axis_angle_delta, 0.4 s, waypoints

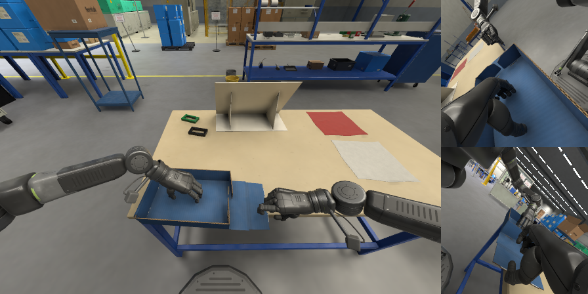R 307 -151 41, 5 47 -88, 7 88 47, 26, tips 16 19 106, 16 75 107, 6 44 75, -10 40 66, -21 39 60. L 380 130 17, 1 -1 -100, 9 100 -1, 74, tips 13 -2 124, 21 -91 125, 4 -90 125, -12 -91 122, -27 -89 109. Base. Head 0 39. Camera 121 -1 532, 72 0 -70, 0 -100 0

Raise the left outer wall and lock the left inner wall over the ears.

right position: 0.0 0.0 0.0; gripper: 2.6; thumb: 0.0 -0.1 0.0; index: 0.0 0.0 0.0; middle: -0.1 0.0 0.0; ring: 0.0 0.0 0.0; little: 0.0 0.0 -0.1
left position: -0.6 0.1 -0.5; rotation: 0.63 0.73 -0.27 0.7; gripper: 7.0; thumb: 0.2 -0.3 0.1; index: 0.0 0.2 0.0; middle: 0.0 0.0 0.1; ring: 0.0 0.0 0.0; little: -0.1 -0.3 -0.1
base: 0.0 0.0 0.0
